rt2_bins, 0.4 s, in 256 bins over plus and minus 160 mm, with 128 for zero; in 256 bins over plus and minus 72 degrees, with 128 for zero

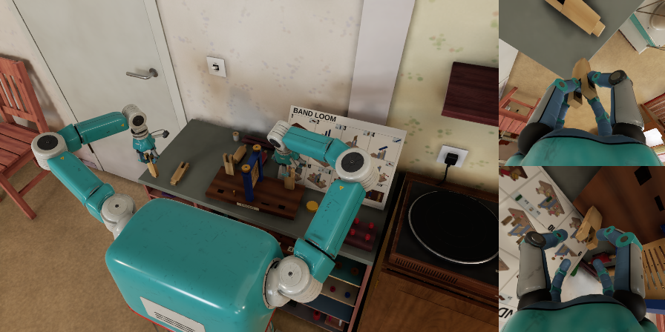R 531 -79 153, 33 -1 -95, -5 100 -3, 58, tips 0 -36 123, 36 0 123, 0 36 123, -36 0 123. L 392 451 130, -2 0 -100, -11 -99 0, 29, tips 0 20 122, 0 0 116, 0 -22 122, -8 0 117. Base. Camera -346 -400 1125, 61 34 -72, 41 -91 -8

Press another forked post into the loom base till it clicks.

0 128 128 128 128 128 128 138 128 128 128 128 128 128 128 128 128 128 128 128 134 52 146 128 127 135 226 128 128 128 128 128 128 128 128 128 128 128 128 128 128 128
